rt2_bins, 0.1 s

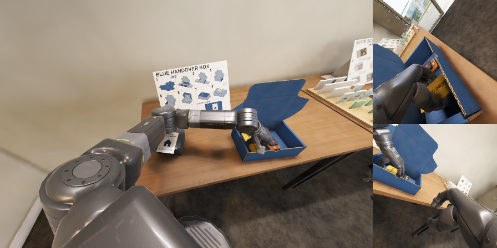R 498 -243 940, 30 15 -94, 83 44 33, 30, tips 15 24 124, 24 69 125, 7 69 125, -10 40 66, -21 39 60. L 550 53 821, 12 13 -98, -72 70 0, 53, tips 15 -8 124, 22 -76 126, 4 -76 125, -13 -76 122, -27 -72 109. Base. Head 41 42. Camera 100 53 1330, 50 49 -71, 65 -76 -6

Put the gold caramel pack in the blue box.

0 128 128 128 128 128 128 175 128 128 128 128 128 128 128 128 128 128 128 128 128 128 128 128 128 141 128 128 128 105 128 129 128 128 127 128 128 127 128 128 127 128 128 127 128 128 128 128 128 128
